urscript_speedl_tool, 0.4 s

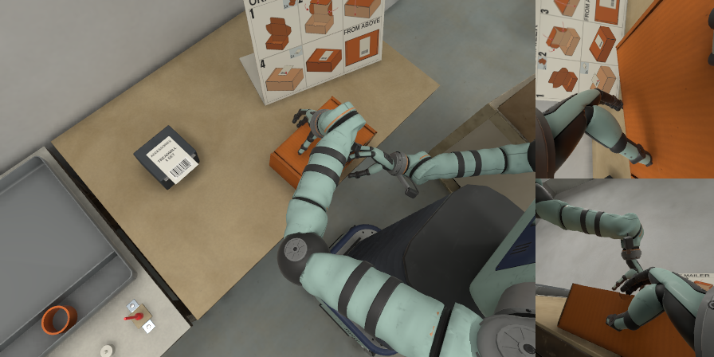R 254 789 320, -89 39 -22, -45 -77 45, 46, tips 13 11 104, 18 68 105, 4 72 105. L 122 767 398, -41 90 -17, 1 -18 -98, 81, tips 13 10 103, 17 -80 106, 3 -89 105. Base. Camera 858, 5 94 34, 100 -5 0

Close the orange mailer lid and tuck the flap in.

speedl(in_tool([0.000, 0.000, 0.000, 0.00, 0.00, 0.00]), a=5) # right
rq_move(159) # right
set_thumb([0.000, 0.000, 0.000]) # right
set_index([0.000, 0.000, 0.000]) # right
set_middle([-0.002, -0.028, -0.008]) # right
speedl(in_tool([0.000, 0.000, 0.000, 0.00, 0.00, 0.00]), a=5) # left
rq_move(1) # left
set_thumb([0.000, 0.000, 0.000]) # left
set_index([-0.001, -0.003, -0.002]) # left
set_middle([0.000, 0.000, 0.000]) # left
set_base([0.000, 0.000, 0.000])
